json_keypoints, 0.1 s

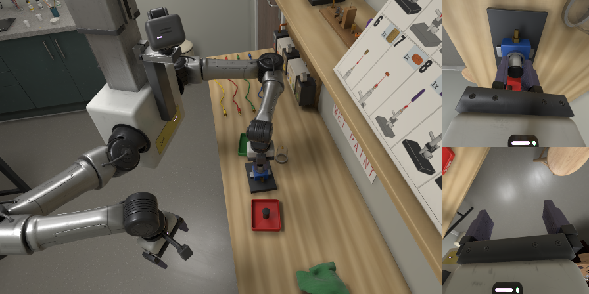R 288 -429 240, 13 9 -99, -19 -98 -11, 94. L 433 7 86, 0 0 -100, 96 27 0, 26. Base. Camera 579 -699 978, -26 62 -74, 95 29 -9
{"right": {"points": [272.2, -439.6, 358.8, 298.8, -373.7, 246.6, 277.2, -484.9, 234.0]}, "left": {"points": [433.2, 6.8, 205.6, 454.8, 13.4, 85.6, 411.0, 1.0, 85.6]}, "base": [0.0, 0.0, 0.000]}

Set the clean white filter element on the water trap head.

{"right": {"points": [272.2, -439.6, 359.0, 298.8, -373.8, 246.8, 277.1, -485.0, 234.2]}, "left": {"points": [433.3, 6.8, 204.8, 461.9, 15.7, 84.8, 403.8, -1.3, 84.9]}}
